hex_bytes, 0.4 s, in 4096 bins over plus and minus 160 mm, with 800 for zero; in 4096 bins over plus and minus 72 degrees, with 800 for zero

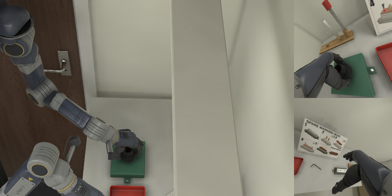R -120 1262 580, 0 100 0, 91 0 -42, 96, tips 15 -12 123, 21 106 124, 4 106 125, -13 107 122, -28 104 102. L -33 1613 967, -1 100 0, -94 -1 -34, 51, tips 16 -14 124, 24 -79 125, 6 -80 125, -10 -40 62, -21 -40 56. Base. Camera 1664, 2 79 61, 100 -2 0

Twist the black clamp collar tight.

8058008008008008000008008008008008008008008008008008008008008008008097FE7FD7FD7FAC319F27F77F37F78008008008008008008017FA7D97F98017E4800800800
